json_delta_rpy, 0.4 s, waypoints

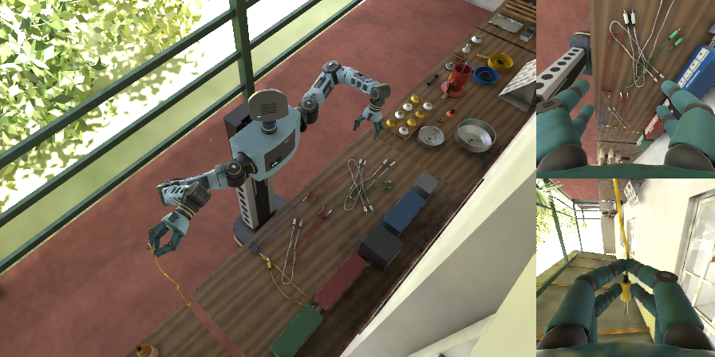R 228 -681 1479, 21 -97 -8, 98 21 0, 0, tips 19 -4 131, 19 5 132, -19 13 131, -19 -12 131. L 299 410 1136, 4 -25 -97, 98 17 0, 88, tips 19 52 131, 19 -52 131, -19 -52 131, -19 52 131. Base. Camera 824 -714 2594, -40 35 -85, 71 70 -5

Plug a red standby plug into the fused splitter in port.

{"right": {"position": {"x": 59.6, "y": 66.2, "z": -8.7}, "rotation": {"roll": -11.7, "pitch": -2.7, "yaw": 6.7}, "thumb": {"thumb_x": 0.0, "thumb_y": 22.5, "thumb_z": -13.4}, "index": {"index_x": 0.0, "index_y": -33.3, "index_z": -23.4}, "middle": {"middle_x": 0.0, "middle_y": -31.5, "middle_z": -18.9}, "ring": {"ring_x": 0.0, "ring_y": 30.9, "ring_z": -18.8}}, "left": {"position": {"x": 0.6, "y": 0.4, "z": -0.3}, "rotation": {"roll": 0.0, "pitch": 0.1, "yaw": 0.0}, "thumb": {"thumb_x": 0.0, "thumb_y": 0.2, "thumb_z": 0.0}, "index": {"index_x": 0.0, "index_y": -0.4, "index_z": -0.1}, "middle": {"middle_x": 0.0, "middle_y": -0.4, "middle_z": -0.1}, "ring": {"ring_x": 0.0, "ring_y": 0.6, "ring_z": -0.1}}, "base": {"forward": 0.0, "left": 0.2, "turn_left": 0.0}}
